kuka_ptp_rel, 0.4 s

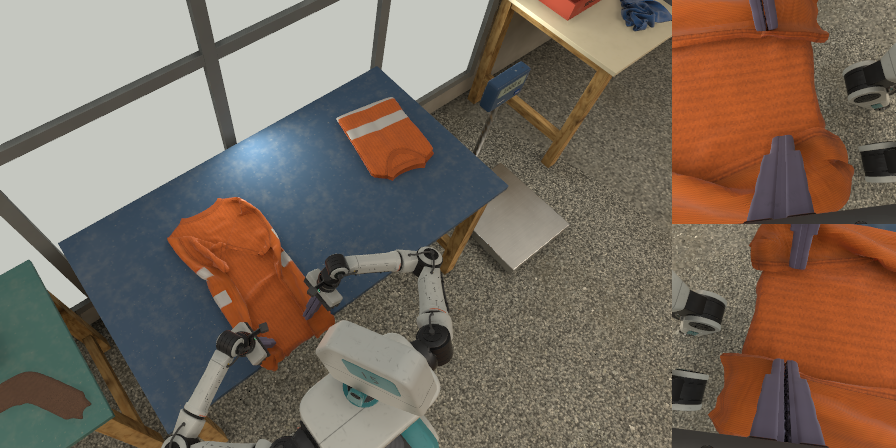R joints 63 42 -63 115 -94 81 -24, 404 -64 36, -1 44 -90, 100 2 0, 2. L joints 59 46 -61 117 -95 80 -26, 401 87 21, 1 -44 -90, -100 -1 0, 0. Torso joints 273. Base. Camera -91 250 1684, 38 -32 -87, -60 -80 3

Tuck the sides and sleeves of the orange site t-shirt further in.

R: PTP_REL {A1 -0.05, A2 -0.81, A3 -0.40, A4 0.26, A5 -0.70, A6 -0.14, A7 0.99}
R: GRIP(0.0)
L: PTP_REL {A1 0.38, A2 -1.79, A3 -0.59, A4 0.06, A5 -1.01, A6 0.17, A7 1.79}
